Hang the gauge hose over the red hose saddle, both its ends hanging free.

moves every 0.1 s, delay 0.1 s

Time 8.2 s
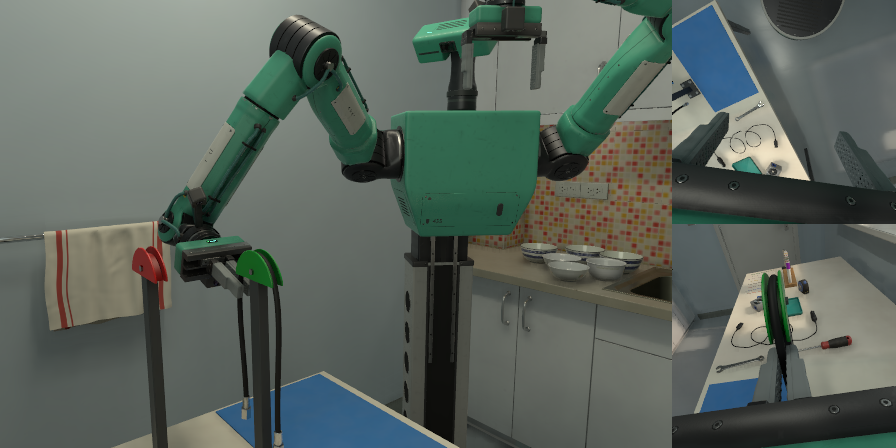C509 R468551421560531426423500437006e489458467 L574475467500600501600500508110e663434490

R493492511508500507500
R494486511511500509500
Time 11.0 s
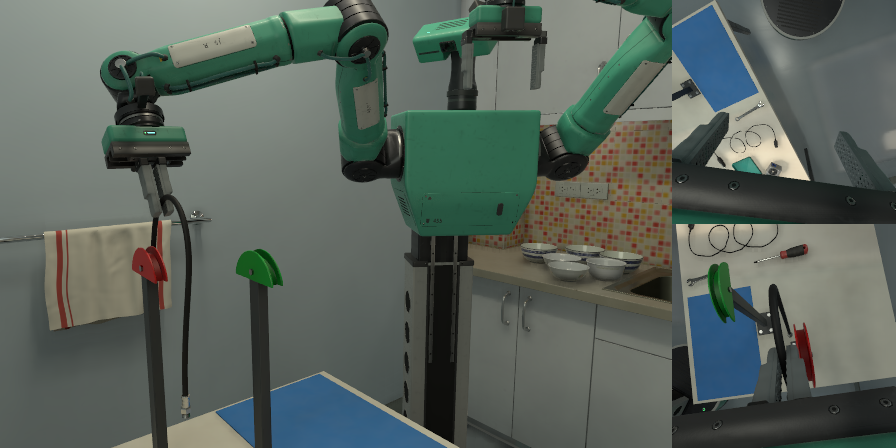C509 R438523422530588464422501437006e509449468 L574475467500600501600500508110e663434490

R491498498
R495498496
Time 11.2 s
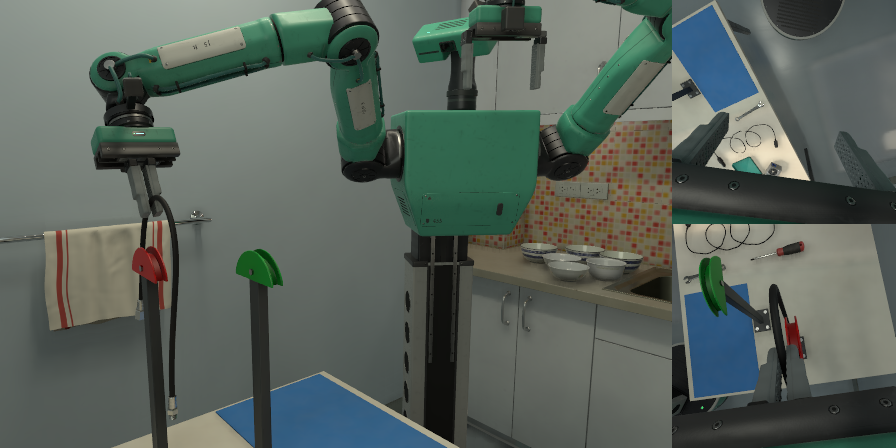C509 R434523422530588464422501437006e506449468 L574475467500600501600500508110e663434490

R496498497
R498498498
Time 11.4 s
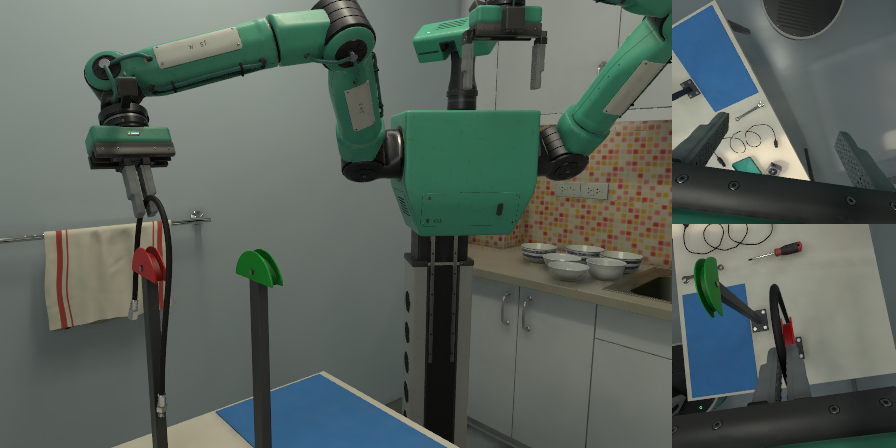C509 R433523421530588464422500437006e504450468 L574475467500600501600500508110e663434490

R499498500
hold
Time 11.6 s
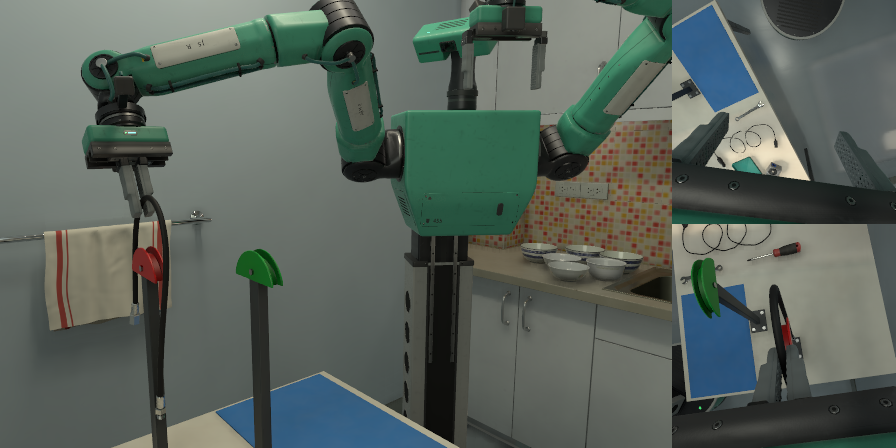C509 R432523420530588464422500437006e503451468 L574475467500600501600500508110e663434490

hold
hold
